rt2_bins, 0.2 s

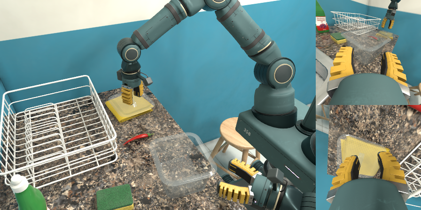R 562 -373 92, -1 0 -100, 84 55 -1, 42. L 473 86 104, 51 -86 -7, -86 -51 0, 59. Camera 797 351 620, -34 -72 -60, -90 43 0

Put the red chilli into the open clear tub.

0 132 152 133 130 128 170 137 124 135 151 128 128 128 87
